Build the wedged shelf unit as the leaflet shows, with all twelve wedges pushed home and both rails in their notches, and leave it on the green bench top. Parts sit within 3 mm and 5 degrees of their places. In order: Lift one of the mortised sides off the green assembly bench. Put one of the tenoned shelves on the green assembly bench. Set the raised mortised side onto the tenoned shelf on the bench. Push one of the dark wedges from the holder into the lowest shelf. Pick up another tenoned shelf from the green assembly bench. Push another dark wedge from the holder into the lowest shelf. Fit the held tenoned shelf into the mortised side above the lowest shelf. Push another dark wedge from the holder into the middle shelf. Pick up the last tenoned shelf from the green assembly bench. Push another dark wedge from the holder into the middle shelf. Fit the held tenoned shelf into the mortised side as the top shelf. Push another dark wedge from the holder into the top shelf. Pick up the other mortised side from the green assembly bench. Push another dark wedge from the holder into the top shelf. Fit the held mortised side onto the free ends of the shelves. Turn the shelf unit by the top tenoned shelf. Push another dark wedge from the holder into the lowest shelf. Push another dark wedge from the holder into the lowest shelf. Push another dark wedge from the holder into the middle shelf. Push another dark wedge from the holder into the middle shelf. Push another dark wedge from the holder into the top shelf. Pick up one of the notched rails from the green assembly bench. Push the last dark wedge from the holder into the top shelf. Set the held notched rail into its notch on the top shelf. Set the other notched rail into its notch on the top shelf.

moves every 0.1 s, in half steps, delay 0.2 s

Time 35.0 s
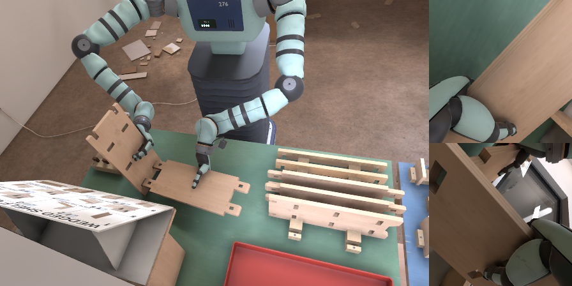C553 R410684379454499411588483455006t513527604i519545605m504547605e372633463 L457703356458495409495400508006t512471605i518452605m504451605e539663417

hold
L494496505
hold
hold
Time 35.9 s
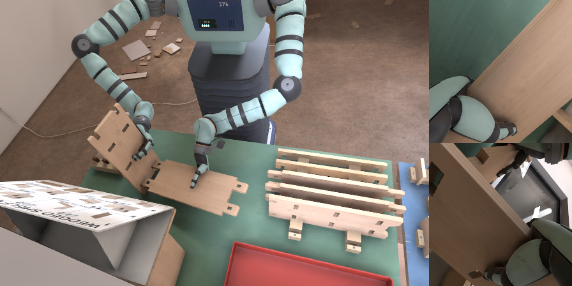C553 R409684379455499411588483456006t513527604i519545605m504547605e372633464 L457703356458495409495400508006t513471605i518452605m504451605e540663417

L530454511
L531448516499498503500
Rt507526488 L530446519
L529448517
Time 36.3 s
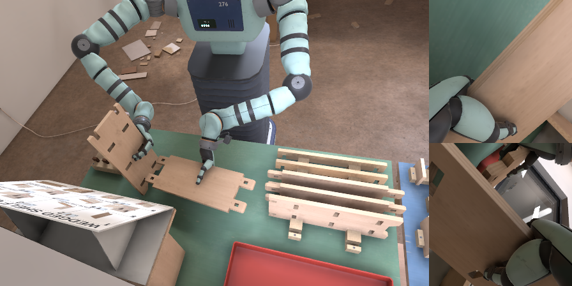C553 R410684379455499411588483455006t513527604i519545605m504547605e372633464 L463696358458494409496400508006t513471605i518452605m504451605e549660415

L522458511
L515472508499498503500
L510482506
L505488504
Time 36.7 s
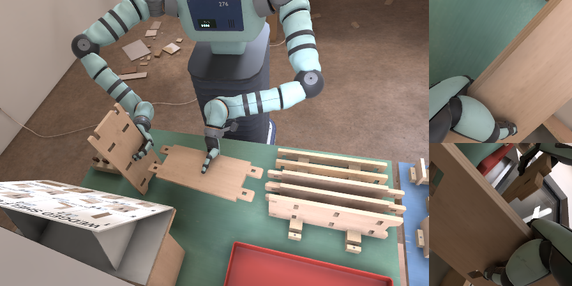C553 R410684379455498411588483455006t513527604i519545605m504547605e372633463 L469686361459494409497400508006t513471605i518452605m504451605e555658415

hold
hold
hold
R497500504498500496500
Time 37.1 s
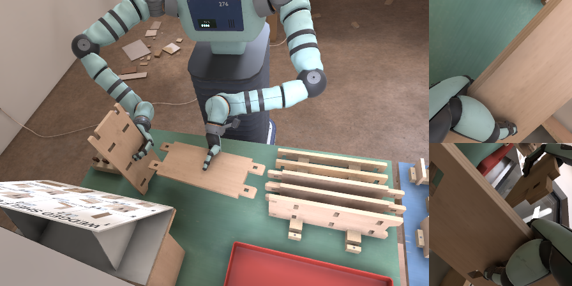C553 R410684379455499411588483455006t513527604i519545605m504547605e372633463 L470685361460493409497400508006t513471605i518452605m504451605e555658415

R496500505497500495500
R494502505499500494500
R494502505499500494500
hold
hold
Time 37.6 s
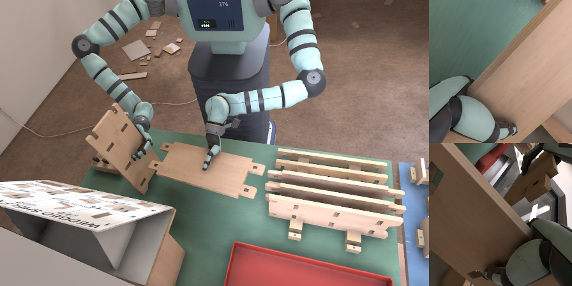C553 R408684379455499411587480456006t513527604i519545605m504547605e371634465 L470685361460493409497400509006t513471605i518452605m504451605e555658415

hold
L491514496499500498500
L481532489
L473542487500500496500
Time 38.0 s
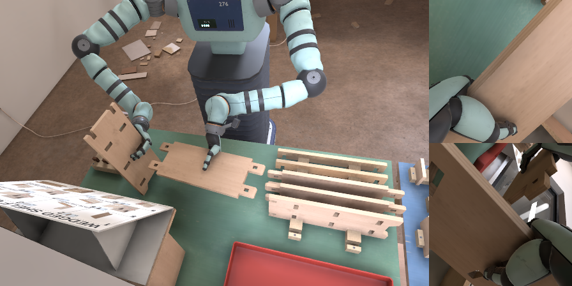C553 R408684380455499411587479456006t513527604i519545605m504547605e371634465 L469686361460493409497400509006t513471605i518452605m504451605e554658415

L471548488499500494500
L471548488499500494500
L472546489500500496500
L475534495
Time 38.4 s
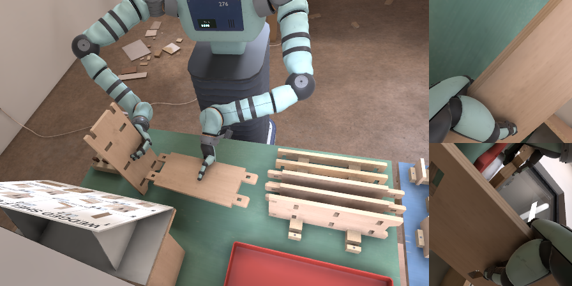C553 R408684380455499411587479456006t513527604i519545605m504547605e371634465 L462697357460494409493401510006t513471605i518452605m504451605e545661416

L479518502499500498500
L487506505
L493500504
L496498505
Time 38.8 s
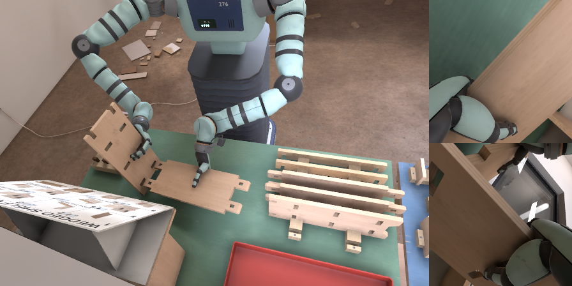C553 R408684380455499411587479456006t513527604i519545605m504547605e371634465 L457702357460494409491401511006t513471605i518452605m504451605e538663417

L496498505
L492498506
L488498506
L489498505
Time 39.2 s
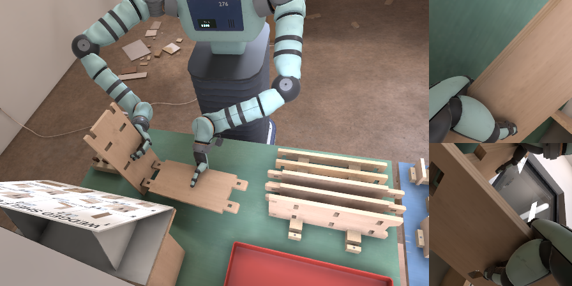C553 R408684380455499411587479456006t513527604i519545605m504547605e371634465 L456703358460494409491401510006t513471605i518452605m504451605e537663418

hold
hold
hold
hold
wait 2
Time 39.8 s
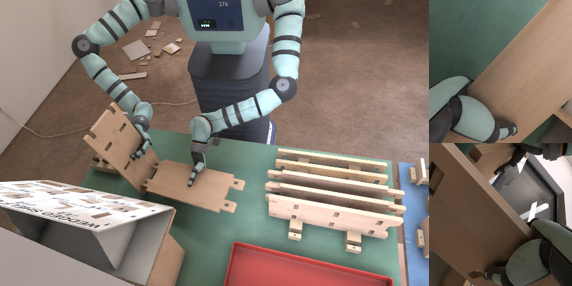C553 R408684380455499411587479456006t513527604i519545605m504547605e371634465 L454703358460494409491401511006t513471605i518452605m504451605e535664418

hold
L494498505
L485500510
L478502514
L477502512
L477500512
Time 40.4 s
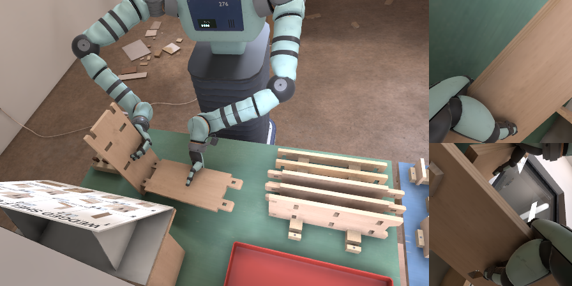C553 R408684380455499411587479456006t513527604i519545605m504547605e371634465 L451704359460494409491401511006t513471605i518452605m504451605e532664419

L481500512
L487502509504500503500
Rt508526488 L496502505
L497502504502500504500
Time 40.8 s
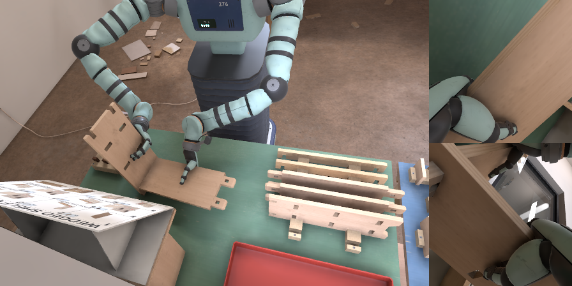C553 R408684380455499411587479456006t513527604i519545605m504547605e371634465 L446705361460494409492401510006t513471605i518452605m504451605e527665421

L497502504502500504500
hold
hold
hold
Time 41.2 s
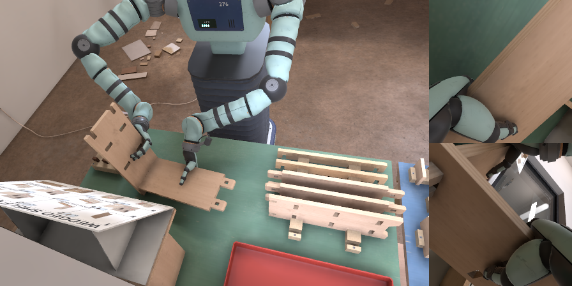C553 R408684380455499411587479456006t513527604i519545605m504547605e371634465 L446706361460494409494401509006t514471605i518452605m504451605e527665421

L500498504t501487496i499508497m500504498
L500498504501500502500t499500500i500501500m500501500
Lt500501500i500499500m500499500
Lt500501500i500499500m500498500
L499496503t500502499i500498499m500498499
Lt500502500i500498500m500498500
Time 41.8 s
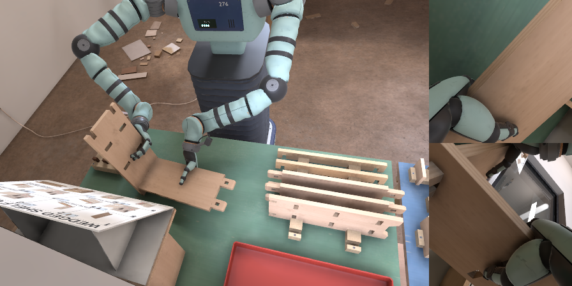C553 R408684380455499411587479456006t513527604i519545605m504547605e371634465 L446706362459494409494401509010t513473605i518450606m505450605e527665421

Lt500508500i500492500m500491500
Lt500507500i499491500
Li499494499m499495500
Lt499501499i499498500m499500500
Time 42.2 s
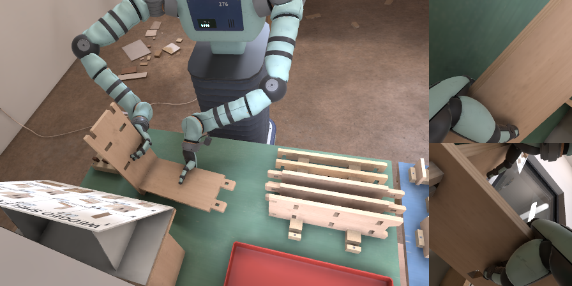C553 R408684380455499411587479456006t513527604i519545605m504547605e371634465 L446706362460494409495401509021t513477605i518445606m505444605e527665421

Lm499501500
Li500501500
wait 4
L505498511
L514496527
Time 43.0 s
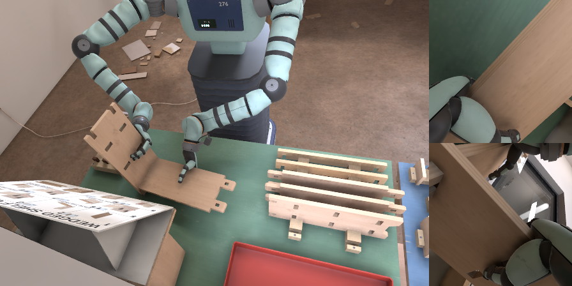C553 R408684380455499411587479456006t513527604i519545605m504547605e371634465 L446706362460494409495401509025t513480604i518442605m503441605e527665421

L522496543
L527498558
L529498566
L531498565
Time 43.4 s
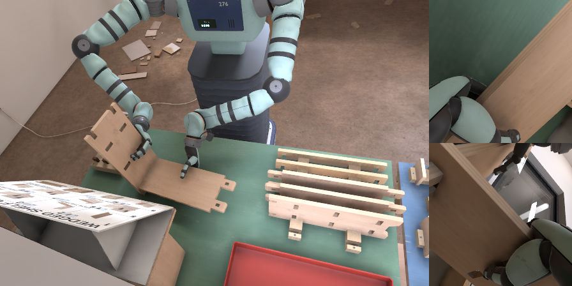C553 R408684380455499411587479456006t513527604i519545605m504547605e371634465 L449706369460494409494401509025t512480604i518442605m503441605e533669422

L525496554
L517496538
L509498522
L505498509
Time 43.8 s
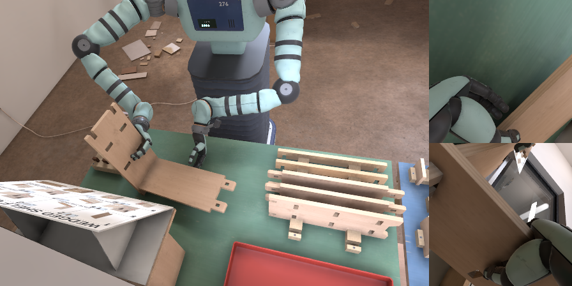C553 R408684380455499411587479456006t513527604i519545605m504547605e371634465 L455706382459494409494401509025t512480604i518442605m503441605e540675426

hold
hold
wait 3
L498498501
hold
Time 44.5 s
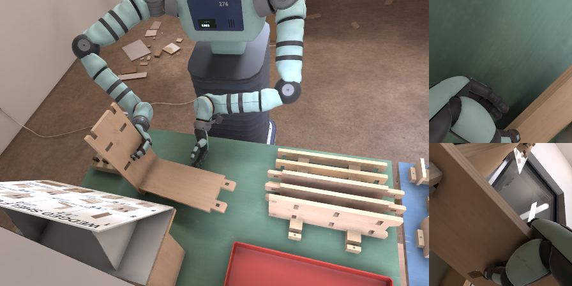C553 R408684379455499411587479456006t513527604i519545605m504547605e371634465 L455706384460494409494401509025t512480604i518442605m503441605e540675426

L501498502
hold
hold
R508500498503500505500 L511494504508494512500i500499500
R514500497505500511500 L522488504519488524500t501494499i500503499m500502499
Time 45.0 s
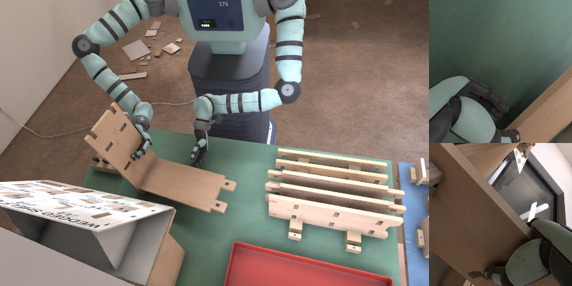C553 R408684379455499411587479456006t513527604i519545605m504547605e371634465 L455706384460494409494401509025t512480604i518442605m503441605e540675426

R518500495506500512500 L536484504523484533500t500499500i500501500m500502500
R518502495506500512500e515490481 L545482504526480538500t500497500i500502500m500501500
R518502495506502512500 L548478502527478540500t501489497i500507498m500504499
R518502495506502512500 L551476499525476541500t500501500i500500501m500499500
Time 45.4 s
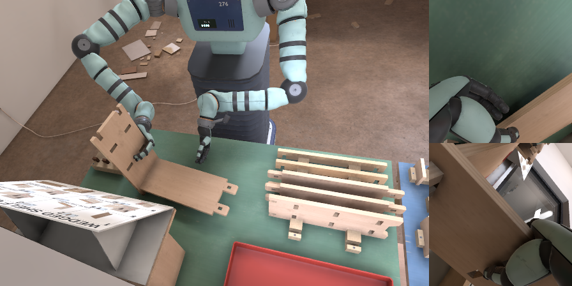C553 R412684378455498411589488456006t513527604i519545605m504547605e373632462 L462703384471502404518402493022t513477604i518443605m503443605e548678429

R516502496506500512500 L556474496524474542500t500494499i500503500m500502500
R513500495506500512500 L559470492522474543500t499505502i500498501m500500501
R510502497505500511500 L564468490522474543500t500497500i500503499m500501500
R509502500504500507500 L569464485522474543500t500505501i500498500m500500501
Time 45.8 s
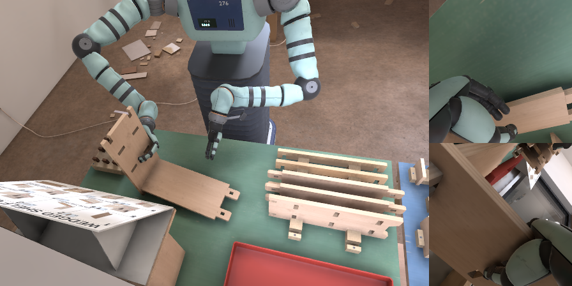C553 R415684376455497411589499455006t513527604i519546605m504547605e375630459 L475698383487514402551416482014t513472603i518446605m503445605e561680433

R509502500505500504500 L573462481520474544500i500498501
R508502498505500504500 L578460476519474542500t500504501
R508502498504500507500 L581458474519474542500
R509502500504500507500 L583456469520472544500
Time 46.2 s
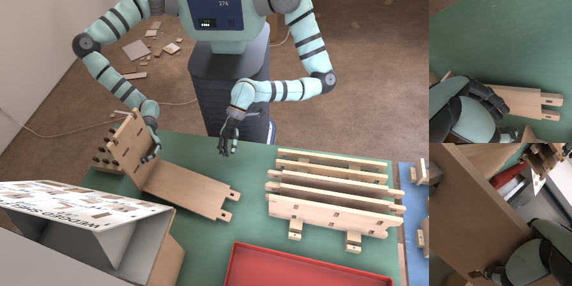C553 R417684376455497411589505455006t513527604i519545605m504547605e377629457 L492691379500528404578440482019t513477604i518444606m503445606e576679439

R509502500504500507500 L581456465523468536500
R508502498503500505500 L580456464525464528500
L578456463525460528500
L572456461525460528500
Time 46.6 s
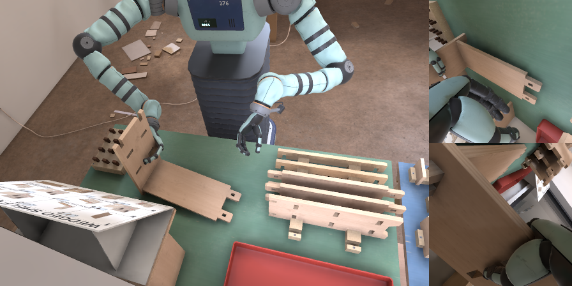C553 R419685375455496411589511455006t514527604i519545605m504547605e378628456 L511683372512546412594467496020t513477605i518444606m503445606e587673442

L568460461524462530500
L561466465524462530500
L553472468523460531500
L546474472522460529500
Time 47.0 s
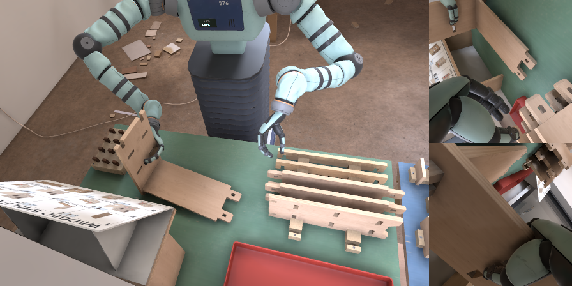C553 R419685375455496411589511455006t514527604i519545605m504547605e378628456 L526675365522566428597488520020t513477605i518444606m503445606e592668441

L539478476521460528500e491498487
L534482478521458528500
L530486480523458527500
L526488485522458525500
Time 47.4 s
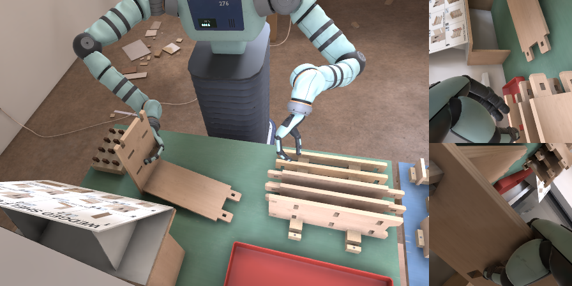C553 R419685375455497411589511455006t514527604i519545605m504547605e378628456 L536671359525582448587504549020t513477605i518444606m503445606e591667439

L523490488522456525500
L522494491522456525500
L521494492523458524500
L519496493524458526500
